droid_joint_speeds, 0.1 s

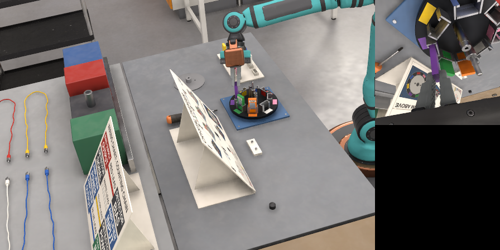R joints 1 -4 106 34 77 -92, 626 117 980, 6 55 -83, -99 11 0, 9. Camera 632 1678 2041, 10 -78 -62, -99 -3 -12

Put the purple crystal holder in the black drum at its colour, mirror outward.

[0.00, 0.01, 0.04, 0.01, -0.04, -0.03, 1.00]
